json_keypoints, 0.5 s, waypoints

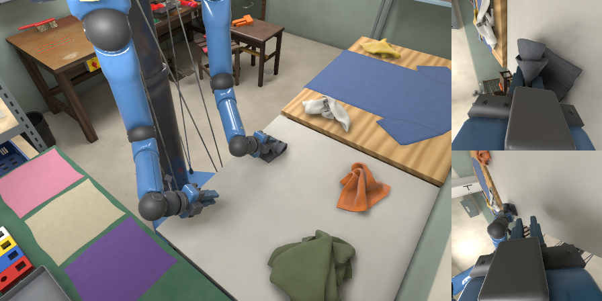R 391 -224 261, 21 80 -56, -14 -54 -83, 17. L 378 165 188, 11 84 -53, -7 -52 -85, 18. Base. Camera 780 -615 1047, -44 53 -72, 79 61 -3
{"right": {"points": [365.4, -320.4, 327.3, 393.7, -214.1, 276.0, 388.6, -233.9, 245.4]}, "left": {"points": [364.5, 64.3, 251.7, 376.5, 155.3, 172.1, 379.3, 175.3, 204.5]}, "base": [0.0, 0.0, 0.000]}

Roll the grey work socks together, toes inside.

{"right": {"points": [366.3, -321.3, 326.4, 393.7, -214.3, 276.1, 388.6, -233.8, 245.3]}, "left": {"points": [364.4, 66.7, 256.5, 376.0, 148.1, 160.7, 381.9, 188.3, 227.5]}, "base": [0.0, -0.1, 0.000]}
